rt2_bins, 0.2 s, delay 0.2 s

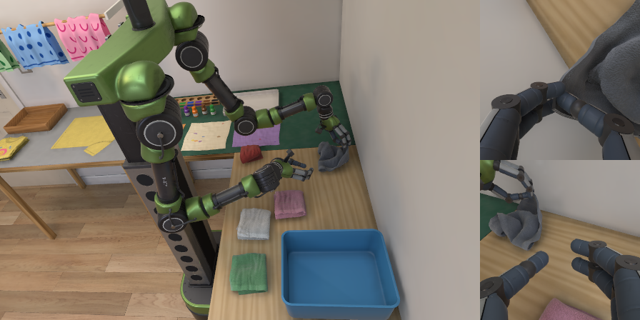R 468 11 166, 77 40 -50, 48 -88 3, 25, tips 0 -21 145, 12 20 147, -12 20 147. L 645 201 113, 50 -57 -65, -36 54 -76, 0, tips 0 5 142, 12 -3 144, -12 -7 145. Base. Camera 446 -897 1062, -18 73 -66, 98 9 -17

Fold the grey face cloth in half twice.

0 128 128 128 128 128 128 205 128 128 128 128 128 128 128 128 128 121 125 144 118 124 143 255 128 128 128 128 128 128 128 128 128 128 128 128
